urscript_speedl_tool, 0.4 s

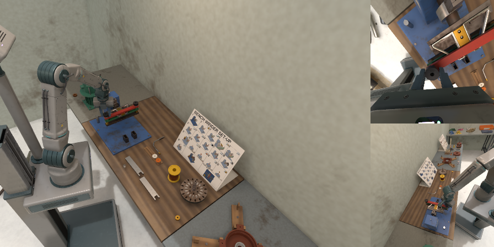R -405 1010 1119, 0 100 0, 98 0 19, 33. Base. Camera 2033, 6 68 73, 100 -9 0

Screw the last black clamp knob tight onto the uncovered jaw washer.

speedl(in_tool([0.000, -0.001, 0.000, 0.00, 0.01, 2.02]), a=5)
rq_move(185)
set_base([0.000, 0.000, 0.000])
